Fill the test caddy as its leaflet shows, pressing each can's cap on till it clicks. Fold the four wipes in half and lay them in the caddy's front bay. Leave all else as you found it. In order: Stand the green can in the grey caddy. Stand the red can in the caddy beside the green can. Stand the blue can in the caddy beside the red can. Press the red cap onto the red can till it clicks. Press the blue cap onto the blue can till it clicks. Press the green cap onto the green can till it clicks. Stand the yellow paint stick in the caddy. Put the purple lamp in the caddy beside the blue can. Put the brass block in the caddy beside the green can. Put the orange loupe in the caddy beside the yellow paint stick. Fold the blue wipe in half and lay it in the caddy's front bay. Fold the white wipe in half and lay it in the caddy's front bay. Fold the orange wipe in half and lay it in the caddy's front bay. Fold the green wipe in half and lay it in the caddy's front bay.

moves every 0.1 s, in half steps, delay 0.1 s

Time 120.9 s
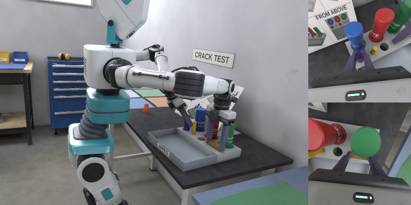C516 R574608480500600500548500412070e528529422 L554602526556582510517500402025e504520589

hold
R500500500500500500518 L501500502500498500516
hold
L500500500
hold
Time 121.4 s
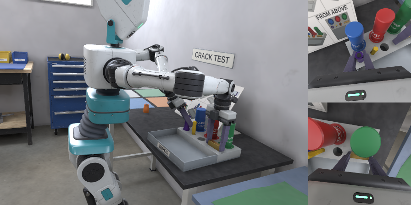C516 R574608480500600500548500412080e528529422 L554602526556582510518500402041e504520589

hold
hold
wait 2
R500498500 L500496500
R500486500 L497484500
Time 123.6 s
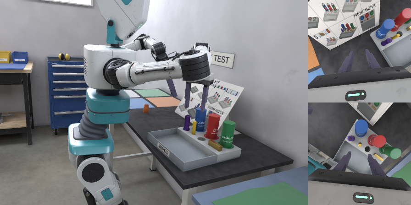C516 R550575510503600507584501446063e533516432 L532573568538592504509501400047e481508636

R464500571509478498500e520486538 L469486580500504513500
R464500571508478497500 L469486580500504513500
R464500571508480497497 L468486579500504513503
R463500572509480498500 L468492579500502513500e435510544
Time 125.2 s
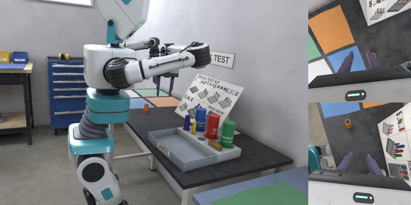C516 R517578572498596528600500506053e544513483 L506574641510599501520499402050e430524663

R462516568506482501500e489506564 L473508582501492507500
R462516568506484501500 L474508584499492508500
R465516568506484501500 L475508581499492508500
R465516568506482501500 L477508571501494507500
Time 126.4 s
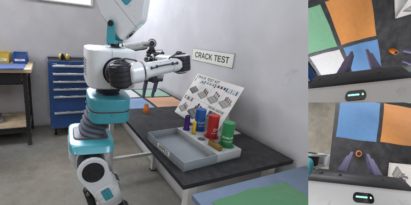C516 R496594611487594533593500538050e532526519 L496577670500600501530501405050e424528663

R498528504
R498514501
R498504501
hold
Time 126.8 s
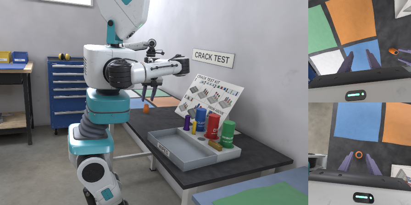C516 R495598612487593533593500538050e532528520 L496577670500600501530501405050e424528663

hold
R500508500
R500516500500500500497
R500524500
R501528502
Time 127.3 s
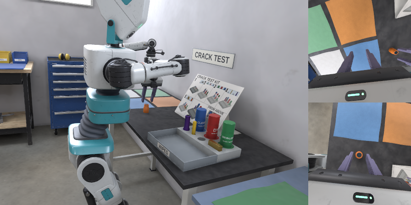C516 R495600612487593533593500538050e532530520 L496577670500600501530501405050e424528663

R501528502
R498526501
R500522500
R500514500
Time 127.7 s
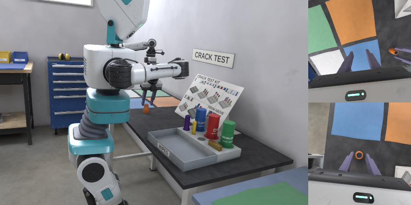C516 R495606612487593533593500538047e531533520 L496577670500600501530501405050e424528663

R500506500
hold
hold
R500500500500498500497
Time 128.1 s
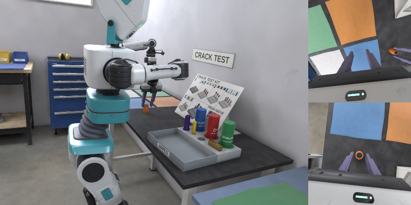C516 R495608612487593533593500538047e531533520 L496577670500600501530501405050e424528663

hold
hold
hold
R500500500500502500497
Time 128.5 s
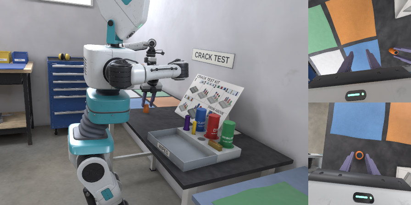C516 R495608612486593533592500538044e531533520 L496577670500600501530501405050e424528663

hold
R500500500500500500497
hold
R500500500500500500497
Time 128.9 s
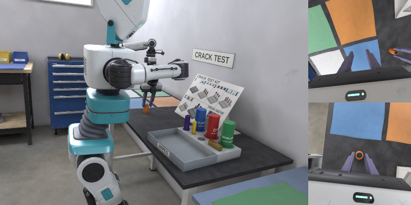C516 R495608612487593533593500538038e531533520 L496577670500600501530501405050e424528663

hold
R500500500500500500497
hold
R500500500500500500497
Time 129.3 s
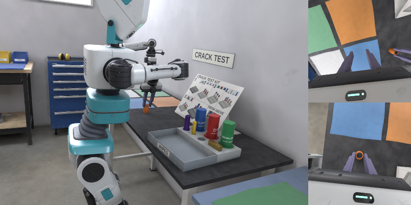C516 R495608612487593533593500538032e531533520 L496577670500600501530501405050e424528663

hold
R500500500500500500497
hold
R500500500500500500497
hold
R500500500500500500497
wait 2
R502484499
R502464496500502500500
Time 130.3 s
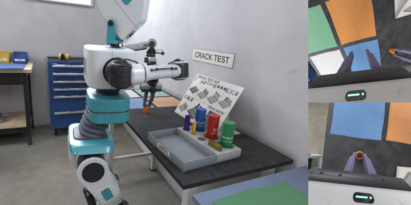C516 R495607612487593533593500538029e532532520 L496577670500600501530501405050e424528663

R504444492500504500500
R506432488500506500500
R510430480500510500500
R517438466500512500500
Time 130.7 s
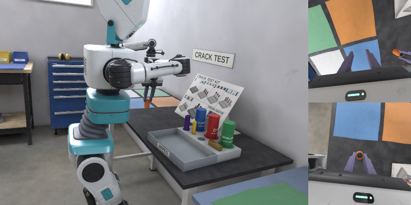C516 R496594610488593534594500534029e533524517 L496577670500600501530501405050e424528663

R525454447498516501500
R531470432498520501500
R533480423500522500500
R535482419500524500500
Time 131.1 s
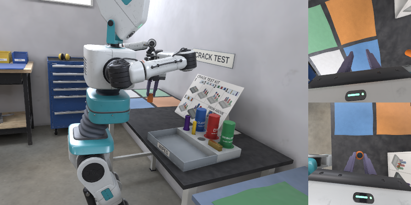C516 R502585597492593535598500521029e539518503 L496577670500600500530500405050e424528663

R535484419498524501500
R537486418497524500500e515474422
R537486418497524500500e511476420
R537484418498524501500e507482415
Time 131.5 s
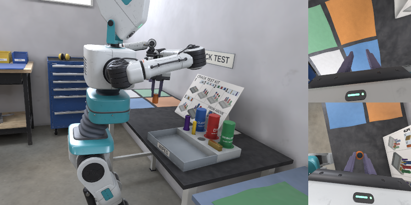C516 R510581579499593536600500503029e543513485 L496577670500600500530500405050e424527663

R537484418498524501500
R537486418497524500500
R535486419497524500500
R537486418498524501500
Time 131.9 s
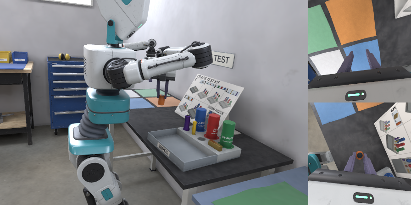C516 R518578561506593536599500484029e543511465 L496577670500600500530500405050e424528663

R538488416500526500500
R541490417500528500500
R544494420498530501500e473502417
R547500420497532500500
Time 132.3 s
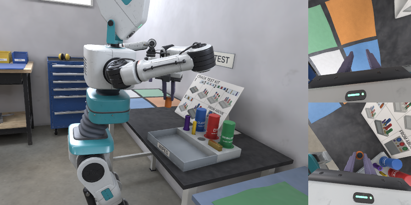C516 R527575543513593535593501464029e539512445 L496577670500600500530500405050e424527663

R548502422497532500500
R547504420497532500500
R548502419500534500500
R548502419500534500500
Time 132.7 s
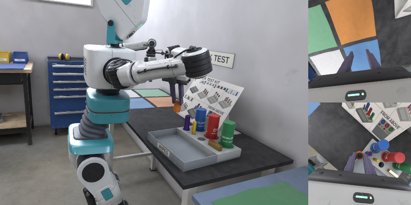C516 R538576525521593530582500442029e531517428 L496577670500600500530500405050e424527663

R548502419497534500500
R548504422497534500500
R551510429499532498500e462518458
R555520441500528500500
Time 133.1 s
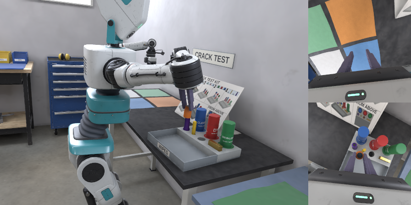C516 R548577508527593523564500423029e522522416 L496577670500600500530500405050e424527663

R562534459500524500500
R561548475497518500500
R544556488497512500500
R525556496499506498500
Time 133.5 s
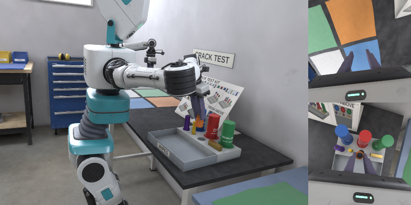C516 R561585499530594518551500414029e521526415 L496577670500600501530501405050e424527663

R511546501
R504534502
R501518502
hold
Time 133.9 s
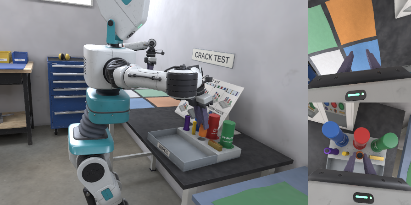C516 R564595499531594517549500413029e522529416 L496577670500600501530501405050e424527663

hold
R500500500
R500504500
R497508500
R497510500
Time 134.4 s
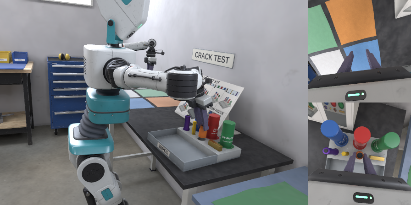C516 R564595499531593517549500413029e522529416 L496577670500600501530501405050e424527663

R499510498
R500510500
R500512500
R500512500
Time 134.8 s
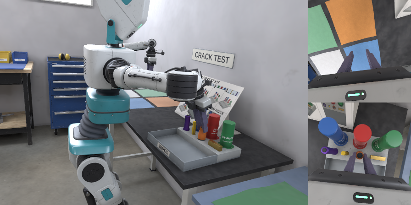C516 R563598499531593517549500413029e522530416 L496577670500600501530501405050e424527663

R500510500
R500510500
R500512500
R500512500
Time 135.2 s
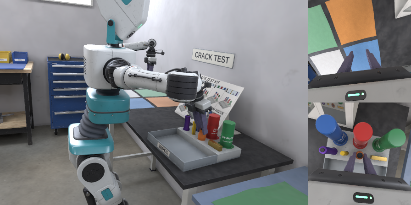C516 R563600499531593517549500413029e522530416 L496577670500600501530501405050e424527663

R498510501
R500510500
R500510500e500494500
R500512500
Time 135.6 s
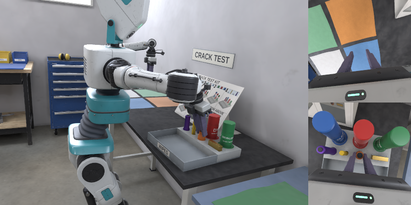C516 R563603499531593517549500413029e522530416 L496577670500600501530501405050e424528663

R500510500
R500510500
R500510500
R500512500
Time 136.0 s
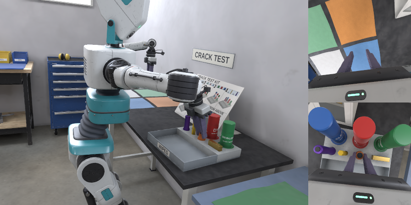C516 R563605499531593517549500413029e523531416 L496577670500600501530501405050e424528663

R500510500
R500506500
R500500500
hold
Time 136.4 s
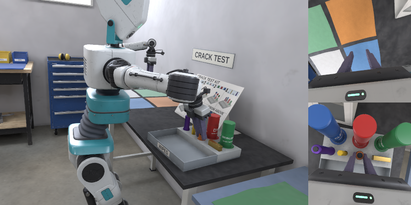C516 R563606500532593517549499413029e523531416 L496577670500600501530501405050e424528663

hold
hold
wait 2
R500500500500500500513 L506498488500502500500
L510496474500506500500
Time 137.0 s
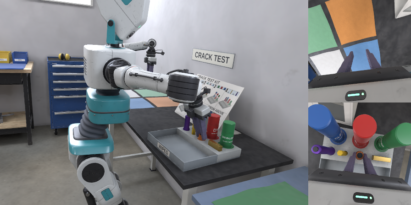C516 R563606500531593517549500413029e523531416 L497577669500600500530500404050e424527663

L516494459500510500500
R499498498 L520492448500512500500
R497484500 L523492441500514500500
R496464498 L525492437500514500500
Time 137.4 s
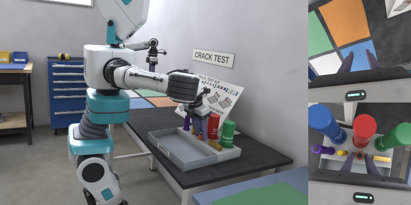C516 R563605499531593517549500413042e523531416 L501575659500600501521501402050e428526663

R495444497 L525492437500514500500
R493432498501502502500 L526490436498514501500
R494424502498508504503 L525490435497516500500
R498420507496514508505 L526492436499516498500e535480493
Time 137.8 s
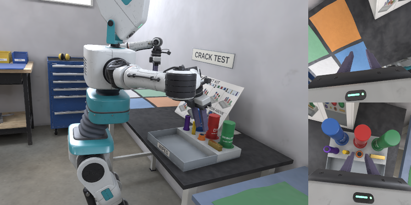C516 R562590499531594516547500412042e522527415 L507573644500600501510501400050e436524662

R500420513494520512500 L526492436500514500500
R500424520494524515508e534448547 L526490436500514500500
R503434530495526517500 L525492435497516500500
R508444539497528515500 L525492437497514500500
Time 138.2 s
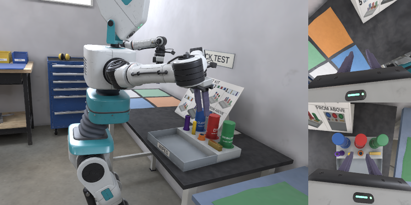C516 R562574503523597508531501405050e529517425 L512571630500600501498501400050e445520660

R513464556497528512500 L526492436500514500500
R520480571499528508500 L526490436500516500500
R523490578499528508500 L526490436497516500500
R526494581502526509500 L526492436497514500500
